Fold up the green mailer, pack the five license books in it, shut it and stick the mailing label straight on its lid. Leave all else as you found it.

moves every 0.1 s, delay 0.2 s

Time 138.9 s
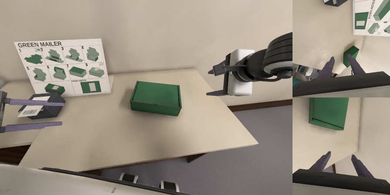C548 R574574335510577563511436576087e625506247 L418579296568557546501437578057e378554191

L445501485512499497497e513519491
L445501486513499497500
L444501488513499497497
L445504495515499498500
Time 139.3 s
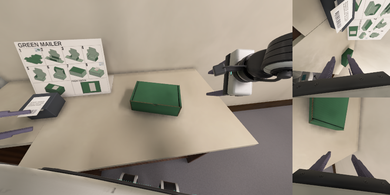C548 R574574335510577563511436576087e625506247 L394579289570543557496423564050e384563187

L447509504516499500500
L453516519517499501500
L461520529517500502500
L478513522511500502500
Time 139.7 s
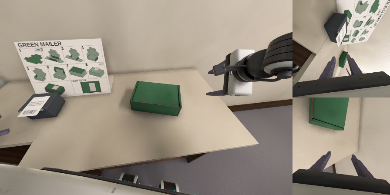C548 R574574335510577563511436576087e625506247 L372583291570527567494410543047e381571196

L492504509
hold
hold
hold
